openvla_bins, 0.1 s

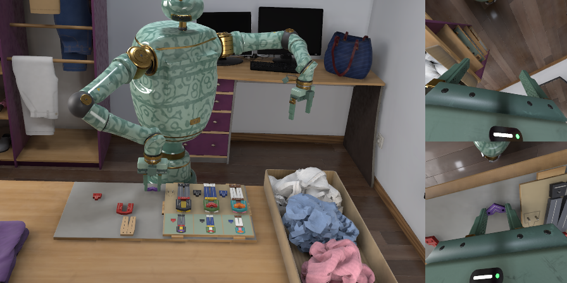R -234 179 1938, -6 90 43, 100 3 7, 39. L 376 -121 2146, -6 90 43, 71 -27 65, 110. Base. Camera 1042, 6 -90 -43

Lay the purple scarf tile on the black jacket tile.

128 127 127 128 128 128 78 128 128 128 128 128 128 255 128 128 128
